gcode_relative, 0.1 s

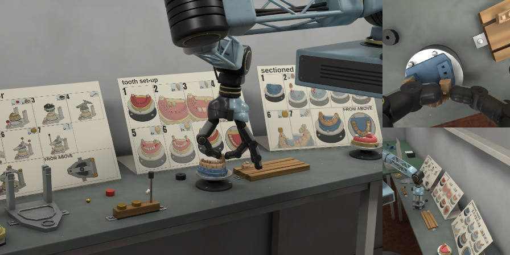R 493 101 81, 6 6 -100, -67 -74 -8, 8, tips 0 -18 158, 30 95 176, 0 14 160, -30 96 176. Camera -631 1381 600, 68 -69 -25, -71 -70 1

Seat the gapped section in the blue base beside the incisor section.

G91 G1 X-0.4 Y0.8 Z-1.2 A0.0 B0.0 C0.0 S0.0
